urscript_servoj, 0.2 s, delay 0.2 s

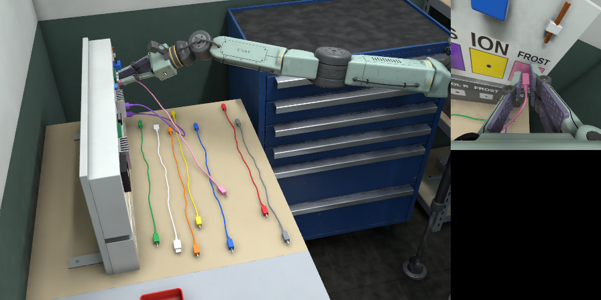R joints -6 97 101 28 123 34 -73, 1160 -82 183, 93 7 -37, 21 -91 36, 12. Torso joints 598. Base. Camera 814 1185 914, 4 -78 -62, -100 -3 -3
servoj([-0.1027, 1.6996, 1.7595, 0.4885, 2.1440, 0.5959, -1.2735])
rq_move(230)
set_torso([0.598])
set_base([0.000, 0.000, 0.0000])

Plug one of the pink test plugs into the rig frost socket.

servoj([-0.1089, 1.7018, 1.7632, 0.5062, 2.1530, 0.6013, -1.2922])
rq_move(255)
set_base([0.000, 0.000, 0.0001])
